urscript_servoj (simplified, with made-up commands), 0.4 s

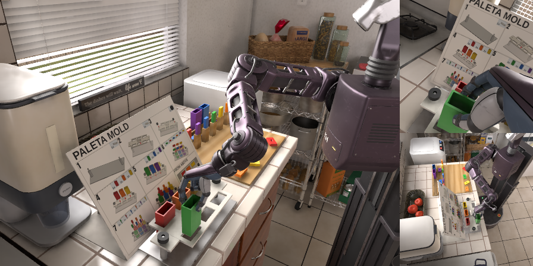R joints 103 -11 -108 87 63 -81 139, 496 188 148, 16 30 -94, 88 -48 0, 21, tips 11 21 105, 20 55 105, 5 55 105, -8 36 47, -18 35 43. Torso joints 728. Base. Camera 473 739 643, 2 -88 -48, -100 -4 3
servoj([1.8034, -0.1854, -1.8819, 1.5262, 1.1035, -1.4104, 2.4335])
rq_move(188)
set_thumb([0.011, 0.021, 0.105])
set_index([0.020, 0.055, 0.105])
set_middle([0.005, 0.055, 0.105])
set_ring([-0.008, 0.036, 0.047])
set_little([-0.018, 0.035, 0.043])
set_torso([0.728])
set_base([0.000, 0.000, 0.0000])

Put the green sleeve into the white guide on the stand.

servoj([1.7805, -0.1901, -1.8979, 1.5240, 1.0814, -1.4031, 2.4484])
rq_move(234)
set_thumb([0.012, 0.043, 0.098])
set_index([0.019, 0.045, 0.102])
set_middle([0.004, 0.042, 0.100])
set_ring([-0.008, 0.035, 0.047])
set_little([-0.018, 0.035, 0.042])
set_base([0.000, 0.000, 0.0001])
